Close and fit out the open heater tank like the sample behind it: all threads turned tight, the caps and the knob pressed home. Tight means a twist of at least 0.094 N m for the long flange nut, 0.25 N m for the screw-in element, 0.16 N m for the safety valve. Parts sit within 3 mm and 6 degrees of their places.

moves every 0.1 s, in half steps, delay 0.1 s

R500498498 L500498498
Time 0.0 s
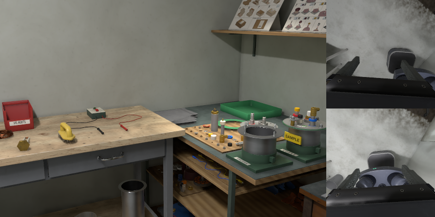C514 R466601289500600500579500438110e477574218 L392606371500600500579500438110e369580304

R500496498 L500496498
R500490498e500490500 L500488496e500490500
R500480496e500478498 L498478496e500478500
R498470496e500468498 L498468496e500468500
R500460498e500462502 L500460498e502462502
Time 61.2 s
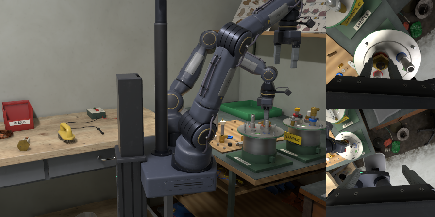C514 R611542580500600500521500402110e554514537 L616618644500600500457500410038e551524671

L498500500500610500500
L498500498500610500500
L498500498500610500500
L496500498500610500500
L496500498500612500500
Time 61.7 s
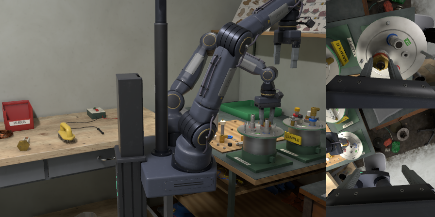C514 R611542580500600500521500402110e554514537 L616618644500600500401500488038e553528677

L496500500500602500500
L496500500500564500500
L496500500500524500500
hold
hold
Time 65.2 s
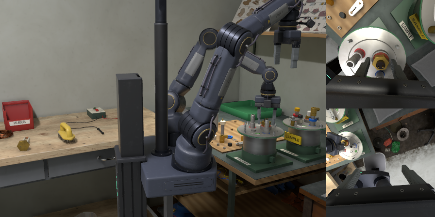C514 R611542580500600500521500402110e554514537 L616618644500600500598500482054e549520657

L498498500500386500500
L498498500500386500500
L498498500500384500500
L498500500500384498500e499502468
L498498500500388498500
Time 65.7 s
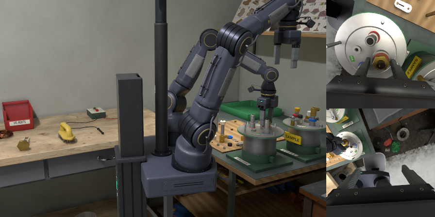C514 R611542580500600500521500402110e554514537 L616618644500600500565500576054e548520647

L498498502500416500500e502504458
L498498500500454500500
L498500500500478500500e502504474
L496500502500484500500
L498498502500484500500e502506478
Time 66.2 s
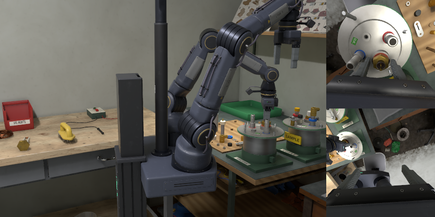C514 R611542580500600500521500402110e554514537 L616618644500600500515500599054e548520639

L498498500500482500500
hold
L498498502500496500500
hold
hold
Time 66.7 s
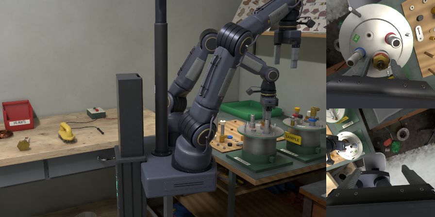C514 R611542580500600500521500402110e554515537 L616618644500600500506500600054e548521635

L498500500500500500460
L498500500500500500460
L498498500500500500460
hold
L496498500500500500460
L496500500500500500490
L496500500500504500490e501502492
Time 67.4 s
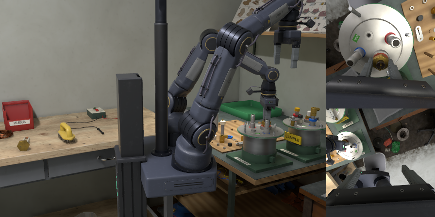C514 R611542580500600500521500402110e554515537 L616618644500600500506500600038e548521635

L496500500500538500490e501502490
L496500500500582500500
L496500500500608500500
L496500500500616500500
L496500500500616500500
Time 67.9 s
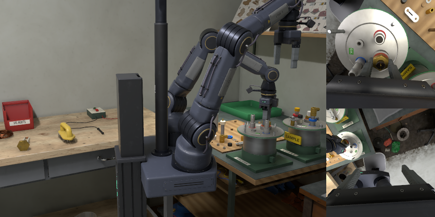C514 R611542580500600500521500402110e554514536 L616618644500600500551500586038e548521638

L496500500500614500500
L496500500500616500500
L496500500500616500500
L496500500500616500500
L496500500500616500500
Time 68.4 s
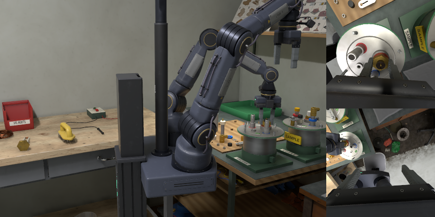C514 R611542580500600500521500402110e554514536 L616618644500600500599500489038e548520649

L496500500500618500500
L496500500500616500500
L496500500500614500500
L498500500500616500500
L498500500500616500500
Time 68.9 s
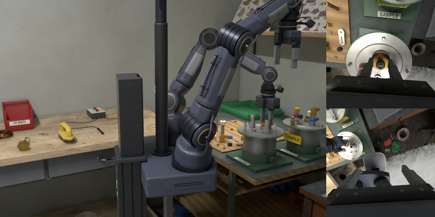C514 R611542580500600500521500402110e554514536 L616618644500600500540500408038e549521658

L498500500500616500500
L496500500500614500500
L496500500500612500500
L496500500502616500500
L496502500502614500500
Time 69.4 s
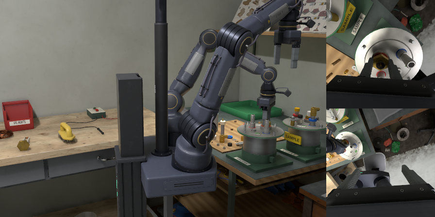C514 R611542580500600500521500402110e554514536 L616618644500600500441500419038e550523667

L498502500502616500500
L498502500502616500500
L498502500500614500500
L498502500500614500500
L496502500500616500500
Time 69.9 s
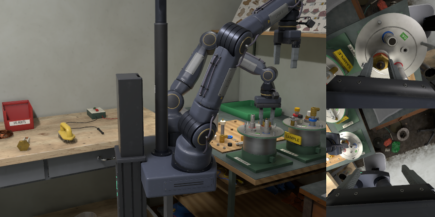C514 R611542580500600500521500402110e554514536 L616618644500600500400500510038e552526674

L496502500500616500500
L496502500500616500500
L496502500500614500500
L496502500500578500500
L498502500500532500500
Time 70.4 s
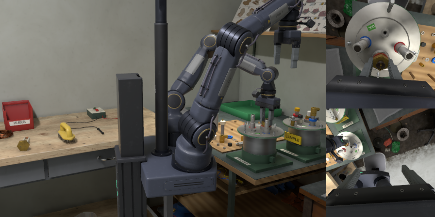C514 R611542580500600500521500402110e554514536 L616618644500600500456500590038e554530680

hold
hold
L496502500500498500516
hold
hold
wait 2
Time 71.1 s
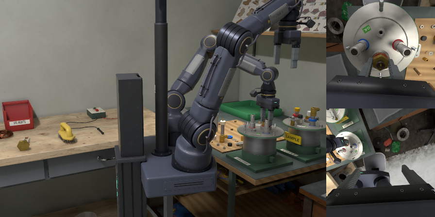C514 R611542580500600500521500402110e554514536 L616618644500600500462500593047e554530681

L498498500500500498500
L498498500500496498500
L498498500500460500500
L498500500500414500500
L500498500500388500500
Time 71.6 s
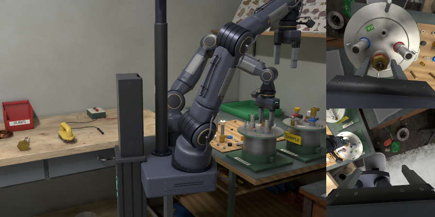C514 R611541580500600500521500402110e554514536 L616618644500600500453500588054e554530681

L498498500500384500500
L498498500500380500500
L498498500500380500500
L498498500500378500500
L498498500500382500500
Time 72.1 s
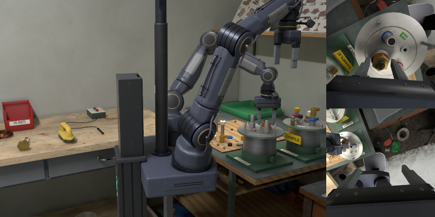C514 R611542580500600500521500402110e554514537 L616618644500600500400500501054e552526674

L498500500500382500500
L498500500500378500500
L498498500500378500500
L498498500500378500500
L498498500500382500500
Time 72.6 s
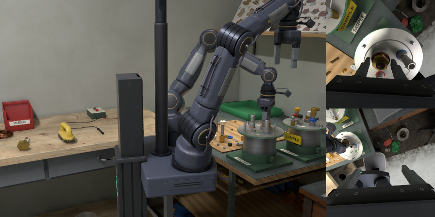C514 R611542580500600500521500402110e554514537 L616618644500600500462500408054e551523666

L498498500500380500500
L498498500500382500500
L498500500500382500500
L498500500500382500500
L498500502500380500500
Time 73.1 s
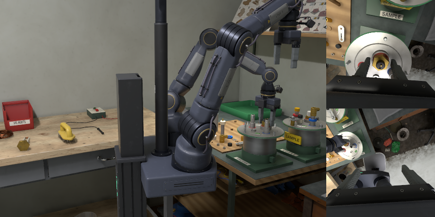C514 R611542580500600500521500402110e554514537 L616618644500600500565500424054e550521658

L498498502500382500500
L498498500500380500500
L498498500500380500500
L498500500500380500500
L498498500500382500500e498504450
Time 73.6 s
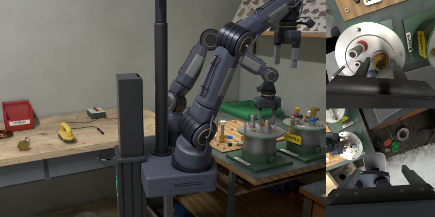C514 R611542580500600500521500402110e554514537 L616618644500600500598500522054e549520648

L496498500500384500500
L498498500502418500500
L498500502502466500500
hold
hold
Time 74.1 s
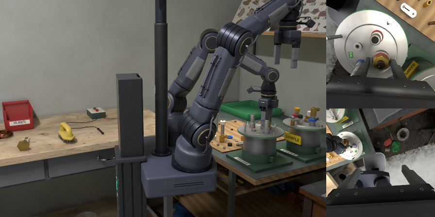C514 R611542580500600500521500402110e554515537 L616618644500600500561500579054e548521638

L498498500500502498460
L498498500500500500460
L498498500500500500460
hold
hold
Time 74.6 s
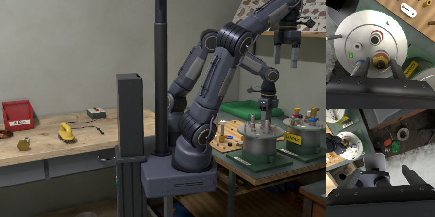C514 R611542580500600500521500402110e554515537 L616618644500600500561500579050e548521638

L496500500500500500460
L496500500500504500490
L496500500500540500490
L496500500500586500490
L496500500500612500500
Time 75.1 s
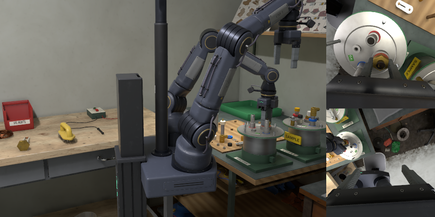C514 R611542580500600500521500402110e554515537 L616618644500600500576500565038e548521640

L496500502500618500500
L496500502500620500500
L496500502500618500500
L498500500500618500500
L498500500500620502500
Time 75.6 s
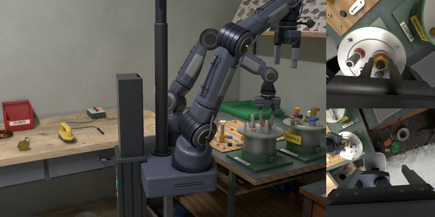C514 R611542580500600500521500402110e554515537 L616618644500600500593500464038e549520651

L498500500500620502500
L498500500500622502500
L498500500500618500500
L498500500500620500500
L498500500500622500500
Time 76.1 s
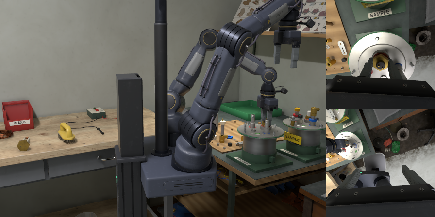C514 R611542580500600500521500402110e554515537 L616618644500600500512500401038e550521660

L498500500500620500500
L498500500502620500500
L498500500502620500500
L498500500502622500500
L498500500500620500500
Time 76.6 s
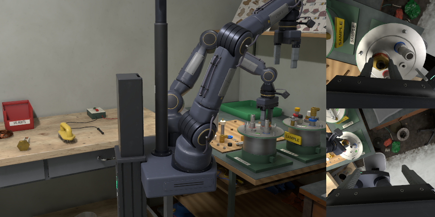C514 R611542580500600500521500402110e554515537 L616619644500600500417500444038e551524669

L498500500500620500500
L498500500500622500500
L498500500500620500500
L496500500500620500500
L496502500500618500500
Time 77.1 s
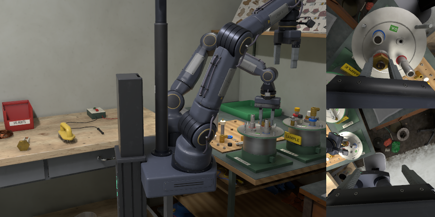C514 R611542580500600500521500402110e554515537 L616619644500600500412500547038e553527676

L496502500500618500500
L496500500500582500500
L496500500500534500500
hold
hold
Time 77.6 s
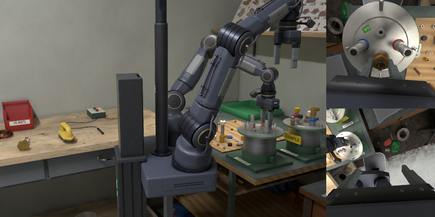C514 R611542580500600500521500402110e554515537 L617619644500600500463500593038e554531681

L496500500500498500516
hold
hold
hold
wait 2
L500500500500496500500
